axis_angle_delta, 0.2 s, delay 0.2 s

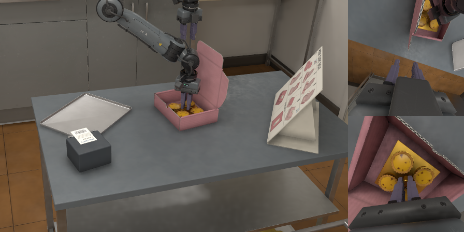R 334 -68 38, 0 0 -100, -98 -21 0, 13. L 236 102 259, 0 0 -100, -53 -85 0, 35. Base. Camera 1051 -1632 1006, -38 77 -51, 88 47 6

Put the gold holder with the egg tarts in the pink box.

right position: 0.0 0.0 -0.1; gripper: 2.3
left position: 0.0 0.0 0.0
